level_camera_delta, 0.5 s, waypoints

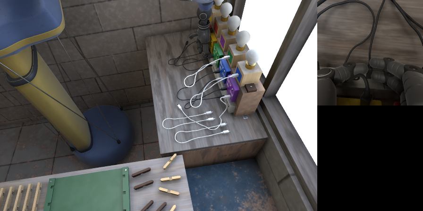R 183 866 996, 5 100 0, -15 0 99, 3, tips 0 -16 159, 15 8 160, -15 13 160. Camera 1683, -8 81 58, 100 10 0

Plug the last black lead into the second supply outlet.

R509501501501500493497t500518488i500485491m500484491
